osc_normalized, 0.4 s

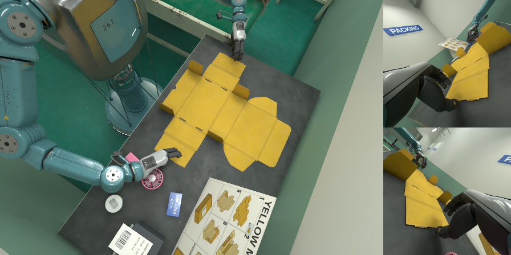R 518 -274 834, 28 41 -87, 49 71 50, 40, tips 15 19 124, 21 75 125, 4 74 125. L 516 275 834, 29 -41 -86, -50 71 -50, 41, tips 14 -19 124, 21 -75 125, 4 -74 125. Base. Camera 635 -367 1581, -14 30 -94, 86 51 4

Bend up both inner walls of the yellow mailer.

[-0.001, 0.072, -0.020, 0.000, 0.000, 0.000, 0.15, 0.000, 0.000, 0.000, 0.000, 0.000, 0.000, 0.000, 0.000, 0.000, -0.004, -0.068, -0.018, 0.000, 0.000, 0.000, 0.15, 0.000, 0.000, 0.000, 0.000, 0.000, 0.000, 0.000, 0.000, 0.000, 0.000, 0.000, 0.000]
